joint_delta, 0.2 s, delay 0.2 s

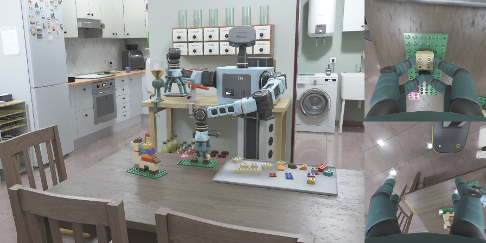R joints 101 89 -65 133 117 -116 -39, 292 -320 334, 0 0 -100, 0 100 0, 112, tips 19 -66 131, 19 66 131, -19 66 131, -19 -66 131. L joints 77 19 -95 81 -99 80 87, 485 45 48, -3 0 -100, 91 40 -3, 24, tips 18 19 130, 19 -21 131, -19 -5 126, -19 4 125. Torso joints 656. Camera 1879 1183 609, -72 -66 -21, -67 74 -2

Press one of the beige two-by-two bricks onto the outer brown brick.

R500499500499500500500500t500500500i500500500m500500500r500500500 L499503499506499499503485t501471486i501547468m500526480r500474481
